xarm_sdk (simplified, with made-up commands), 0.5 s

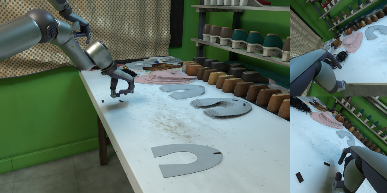R 611 239 31, -1 0 -100, 98 21 -1, 7, tips 17 30 113, 25 72 114, 5 37 99, -11 31 88. L 501 578 238, 0 0 -100, -91 -41 0, 18, tips 16 -23 137, 25 -79 138, 5 -36 99, -11 -31 88. Camera 294 -839 435, 34 88 -33, 93 -36 0
right.set_servo_cartesian([610.6, 239.4, 31.1, -179.6, 0.1, 102.2])
right.set_gripper_position(60)
right.move_thumb(17.4, 30.4, 113.0)
right.move_index(25.0, 71.9, 114.4)
right.move_middle(5.5, 36.7, 98.5)
right.move_ring(-10.9, 31.0, 88.1)
left.set_servo_cartesian([501.5, 577.6, 238.0, 180.0, -0.3, -65.6])
left.set_gripper_position(143)
left.move_thumb(16.4, -23.2, 136.7)
left.move_index(25.0, -78.8, 138.3)
left.move_middle(5.5, -36.2, 98.6)
left.move_ring(-10.9, -30.6, 88.0)

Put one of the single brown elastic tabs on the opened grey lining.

right.set_servo_cartesian([613.5, 257.4, 25.0, -180.1, 0.1, 102.3])
right.set_gripper_position(62)
right.move_thumb(17.5, 30.3, 112.9)
right.move_index(24.9, 72.0, 114.5)
right.move_middle(5.5, 36.7, 98.7)
right.move_ring(-10.9, 31.1, 88.2)
left.set_servo_cartesian([501.4, 576.9, 238.4, 179.9, -0.2, -65.6])
left.set_gripper_position(144)
left.move_thumb(16.6, -23.0, 136.7)
left.move_index(25.3, -78.8, 138.3)
left.move_middle(5.5, -36.2, 98.7)
left.move_ring(-10.9, -30.2, 88.3)
